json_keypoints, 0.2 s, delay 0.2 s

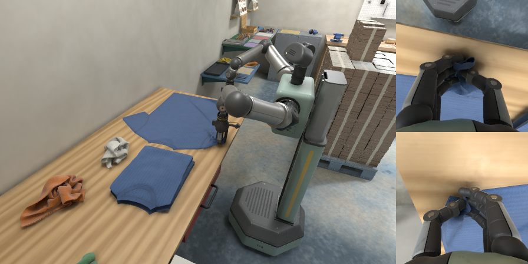R 463 -213 877, -1 6 -100, -8 100 6, 0, tips 0 -1 137, 23 3 141, 0 16 145, -23 6 142. L 370 229 876, 0 -6 -100, -10 99 -6, 1, tips 0 4 139, 23 -7 142, 0 -15 145, -23 -7 143. Base. Camera 102 1263 1635, 31 -77 -55, -92 -39 3
{"right": {"points": [463.9, -219.6, 996.5, 463.8, -222.9, 876.1, 462.3, -203.0, 877.2], "thumb": [0.0, -0.8, 136.9], "index": [23.0, 2.6, 140.6], "middle": [0.0, 16.0, 144.9], "ring": [-23.0, 5.5, 141.7]}, "left": {"points": [369.7, 236.5, 996.2, 369.0, 239.8, 875.7, 371.2, 218.5, 877.0], "thumb": [0.0, 4.3, 138.9], "index": [23.0, -6.9, 142.5], "middle": [0.0, -14.8, 144.9], "ring": [-23.0, -6.7, 142.7]}, "base": [0.0, 0.0, 0.000]}

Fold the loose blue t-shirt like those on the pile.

{"right": {"points": [463.8, -216.7, 996.1, 463.7, -219.6, 875.7, 462.2, -199.7, 876.9], "thumb": [0.0, 13.3, 129.5], "index": [23.0, -1.8, 140.6], "middle": [0.0, -2.0, 139.4], "ring": [-23.0, -1.8, 139.9]}, "left": {"points": [369.9, 236.3, 995.1, 369.2, 239.0, 874.7, 371.3, 219.2, 875.9], "thumb": [0.0, -13.0, 129.0], "index": [23.0, 1.7, 139.9], "middle": [0.0, 1.2, 139.9], "ring": [-23.0, 2.2, 139.9]}, "base": [-0.2, 0.0, 0.000]}
